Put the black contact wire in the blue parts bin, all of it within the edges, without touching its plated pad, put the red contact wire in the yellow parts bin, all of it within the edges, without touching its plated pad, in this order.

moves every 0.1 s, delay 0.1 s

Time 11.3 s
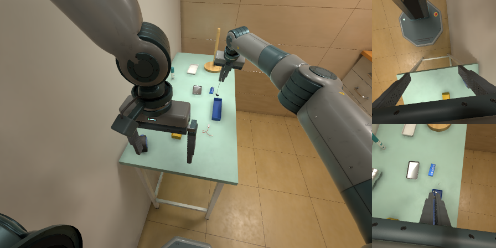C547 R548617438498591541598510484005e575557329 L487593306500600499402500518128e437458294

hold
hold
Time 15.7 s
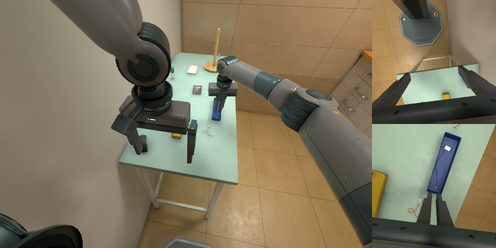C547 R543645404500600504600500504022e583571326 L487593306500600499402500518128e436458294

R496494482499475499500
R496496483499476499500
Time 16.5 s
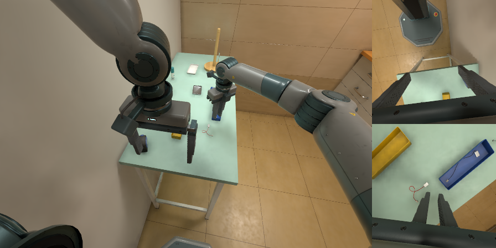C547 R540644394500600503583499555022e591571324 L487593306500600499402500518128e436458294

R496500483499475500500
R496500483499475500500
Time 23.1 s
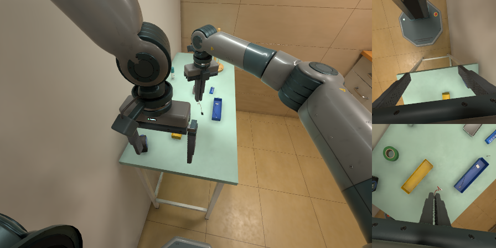C547 R513616396498600506595500530005e570555329 L487593306500600500402500518128e437458294

R471500516503523503500
R471500516503523503500
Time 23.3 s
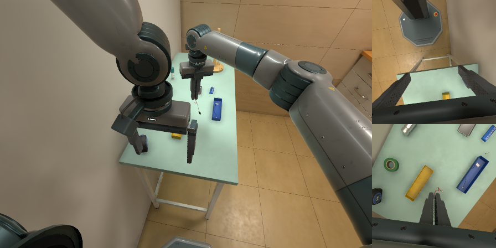C547 R507616400497600508599502514005e564554330 L487593306500600500402500518128e437458294

R471500516503523503500
R472500516503523503500
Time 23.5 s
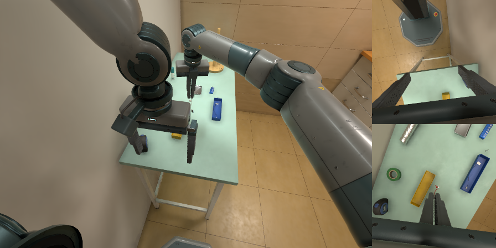C547 R503617402497600509600503505005e558554330 L487593306500600500402500518128e437458294

R474499515503521503500
R479499512502518503500
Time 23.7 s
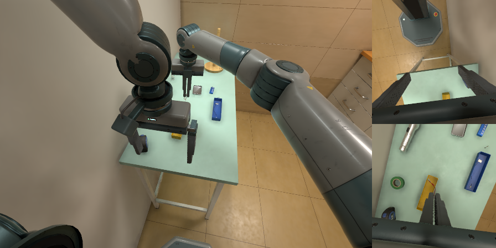C547 R499617405496599510600504492005e551554329 L487593306500600500402500518128e437458294

R486499507502512502500
hold
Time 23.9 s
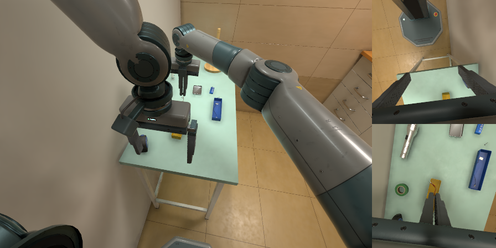C547 R495617407496599511598506483005e546554329 L487593306500600500402500518128e437458294

hold
hold
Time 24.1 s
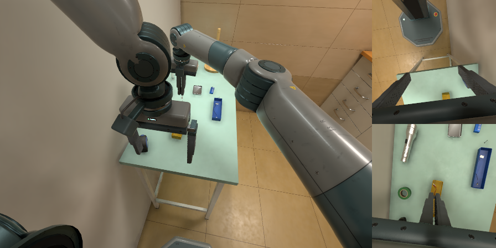C547 R494617408496599512598507479005e546554329 L487593306500600499402500518128e437458294

hold
hold
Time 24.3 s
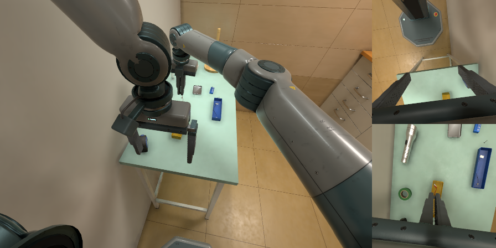C547 R494617408496599513598507479005e546554329 L487593306500600499402500518128e437458294

hold
hold
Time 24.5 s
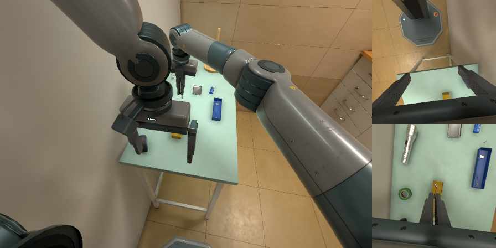C547 R494617408496599513598507479005e545554329 L487593306500600499402500518128e437458294

hold
R502499497
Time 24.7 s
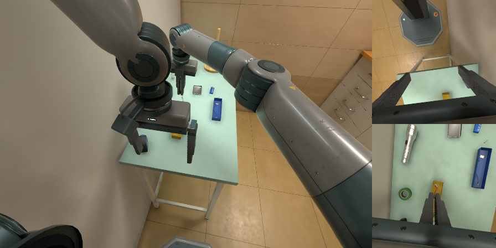C547 R494617408496599513598507479005e546554329 L487593306500600499402500518128e437458294

hold
hold
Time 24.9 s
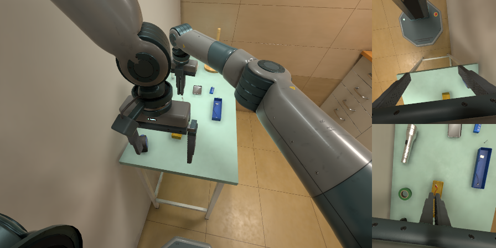C547 R494617407496599513598507479005e546554329 L487593306500600499402500518128e437458294

hold
hold
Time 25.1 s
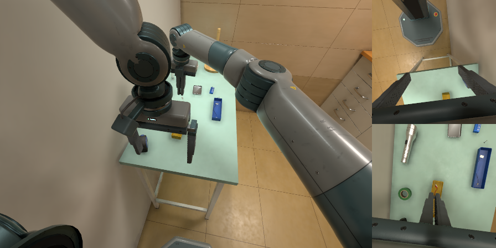C547 R494617407496599513598507479005e546554329 L487593306500600499402500518128e437458294

hold
hold
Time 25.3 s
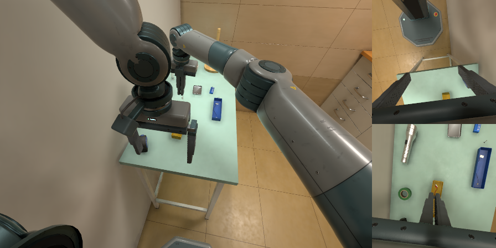C547 R494617407496599513598507479005e546554329 L487593306500600499402500518128e437458294

hold
R502505497499500500500
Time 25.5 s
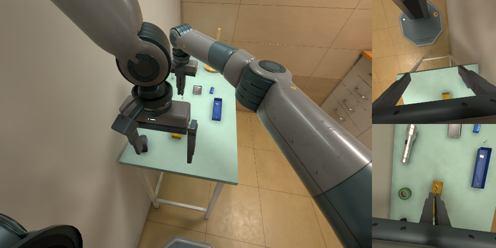C547 R494617407496599513598507479005e546554329 L487593306500600499402500518128e437458294

R502513496
R502525493498500500500
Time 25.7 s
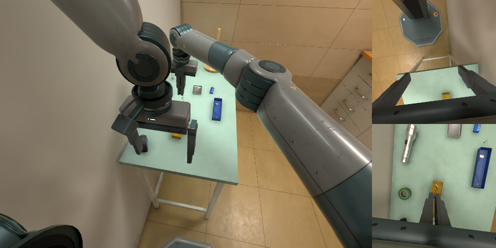C547 R494618407496599512598507479005e546554329 L487593306500600499402500518128e437458294

R502535491498501499500
R503542490497501499500
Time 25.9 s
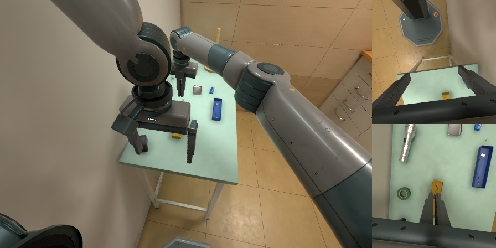C547 R495622407496599511598506479005e546557329 L487593306500600500402500518128e437458294

R503544489497501499500
R501542486496500499500
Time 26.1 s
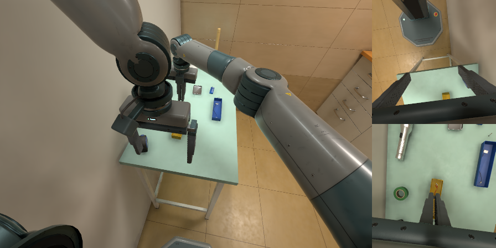C547 R495629405497600509597505478005e545561328 L487593306500600499402500518128e437458294

R500538480495500499500
R496532471494500498500
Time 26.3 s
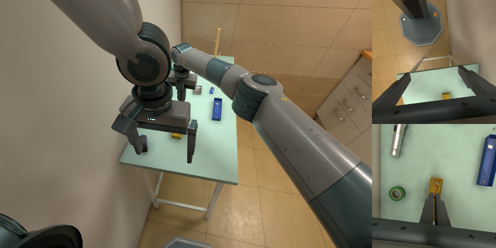C547 R495637403498600507598504478005e545565328 L487593306500600499402500518128e437458294

R494527463494500498500
R492525456495500498500e518524498
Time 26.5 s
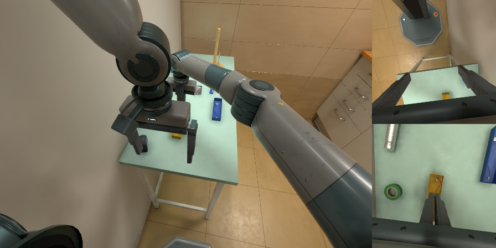C547 R494641399499600504598502478005e547568328 L487593306500600499402500518128e437458294

R491525454496500499500
R492528458
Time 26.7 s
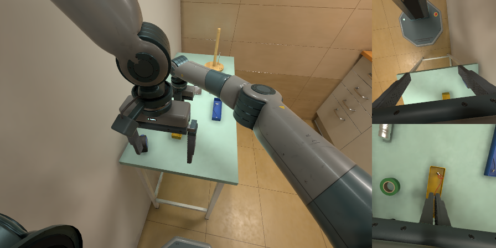C547 R493645392500600502598501478005e551572327 L487593306500600499402500518128e437458294

R494530465
R496530477
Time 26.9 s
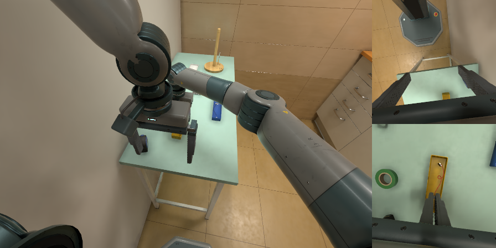C547 R491651385500600501598500478005e554576327 L487593306500600499402500518128e437458294

R498528486
R499523493
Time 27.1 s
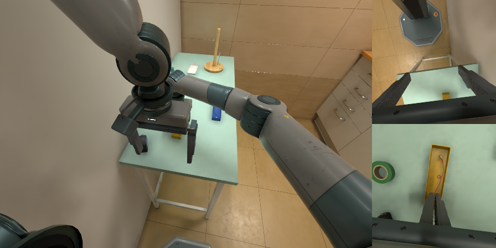C547 R491656382500600500598500478005e554579326 L487593306500600499402500518128e437458294

R500519496
R501512498
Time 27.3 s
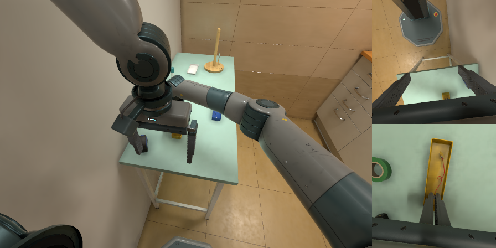C547 R490659382500600500598500478005e554581326 L487593306500600499402500518128e437458294

R501506499500500500510
R501502499500500500507
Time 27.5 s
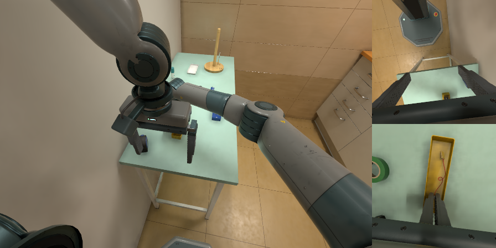C547 R490661382500600500598500478005e554582326 L487593306500600499402500518128e437458294

hold
hold
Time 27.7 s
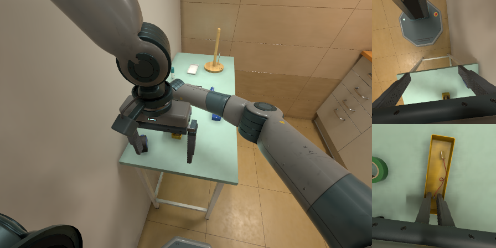C547 R490661382500600500598500478012e553582326 L487593306500600499402500518128e437458294

hold
hold
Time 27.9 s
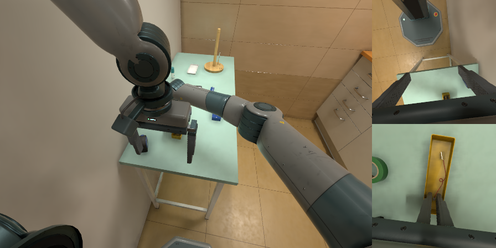C547 R490661382500600500598500478012e553582326 L487593306500600499402500518128e437458294

hold
R501492499
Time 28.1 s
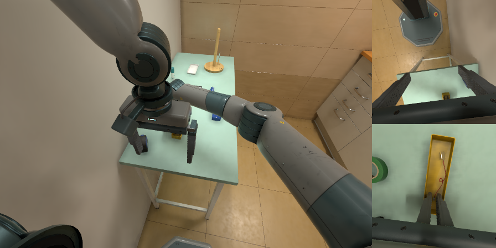C547 R490661382500600500598500478012e553582326 L487593306500600499402500518128e437458294

R501484499
R501472499
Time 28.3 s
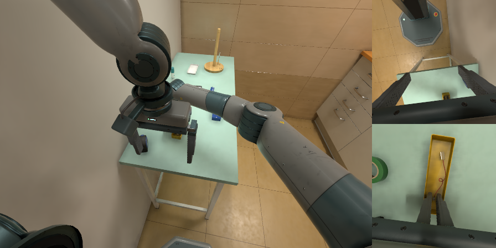C547 R490660382500600500598500478012e554581326 L487593306500600499402500518128e437458294

R501461499
R501451503
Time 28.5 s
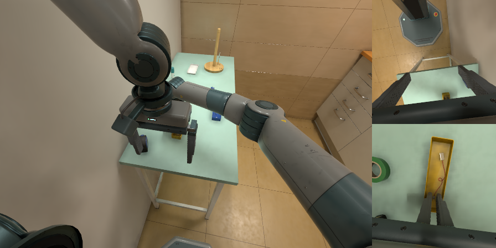C547 R491656382500600500598500478012e555578327 L487593306500600499402500518128e437458294

R502445506
R503445511
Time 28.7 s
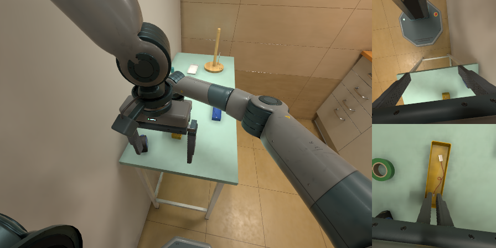C547 R491649383500600500597500478012e555574328 L487593306500600499402500518128e437458294

R504450513500500500540
R503460513500500500540
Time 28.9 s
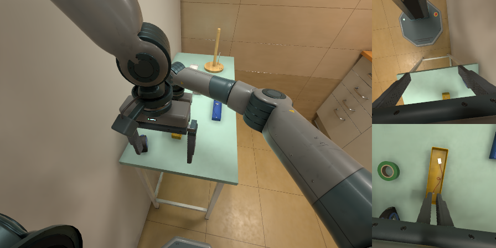C547 R491640385500600500598500478012e555569328 L487593306500600499402500518128e437458294

R503471509500500500540
R503483505500500500518
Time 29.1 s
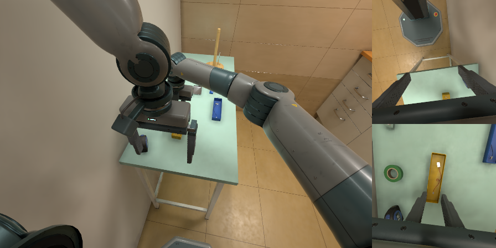C547 R491634387500600500598500478052e554565329 L487593306500600499402500518128e437458294

R502490502
hold
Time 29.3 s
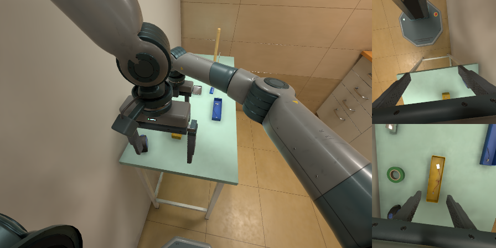C547 R492631388500600500597500478070e553564329 L487593306500600499402500518128e437458294

hold
hold
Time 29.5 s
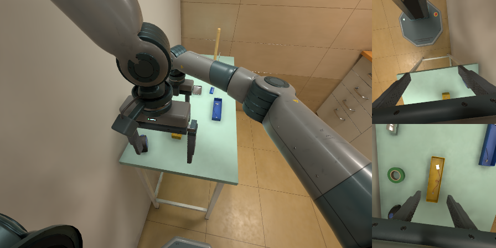C547 R492631388500600500597500478070e553564329 L487593306500600499402500518128e437458294

hold
hold
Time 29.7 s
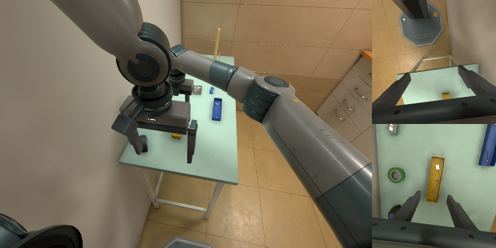C547 R492631388500600500597500478070e553564329 L487593306500600499402500518128e437458294

hold
hold
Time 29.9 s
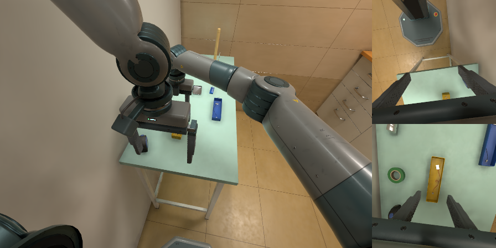C547 R492631388500600500598500478070e553564329 L487593306500600499402500518128e437458294

hold
hold
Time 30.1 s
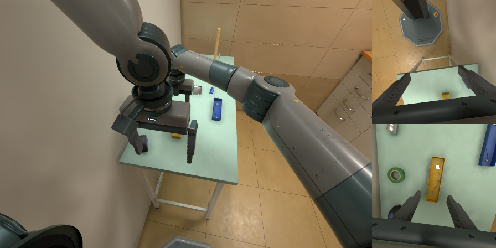C547 R492631388500600500598500478070e553564329 L487593306500600499402500518128e437458294

hold
hold
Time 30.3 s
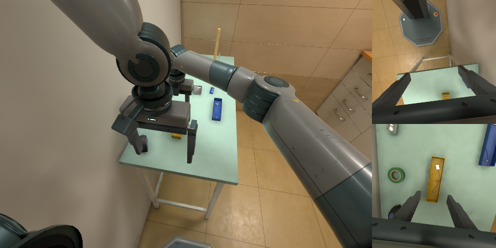C547 R492631388500600500598500478070e553564329 L487593306500600499402500518128e437458294

hold
hold
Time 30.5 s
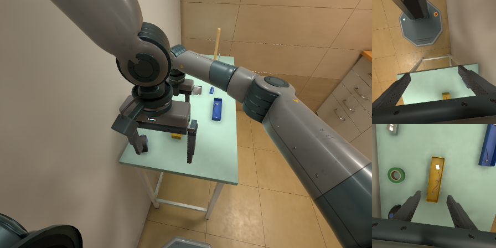C547 R492631388500600500598500478070e553564329 L487593306500600499402500518128e437458294

hold
hold
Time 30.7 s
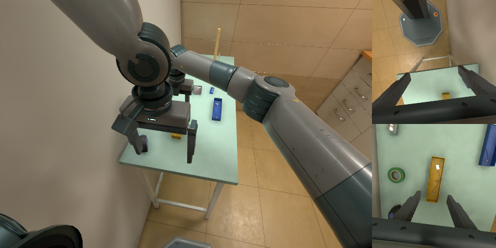C547 R492631388500600500598500478070e553564329 L487593306500600499402500518128e437458294

hold
hold
